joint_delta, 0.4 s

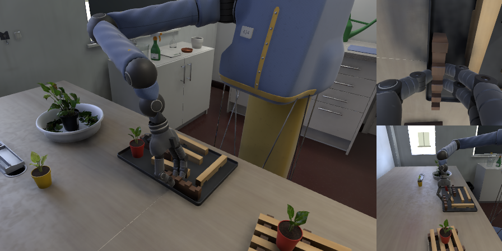R joints 81 24 -95 106 -68 -2 -24, 638 95 43, -11 30 -95, -97 -25 4, 15, tips 0 -22 176, 15 15 177, -15 15 178. Torso joints 667. Camera 1048 593 626, -58 -63 -51, -75 66 4

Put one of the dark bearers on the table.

R513516532524486476650485t500530485i500478490m500477489
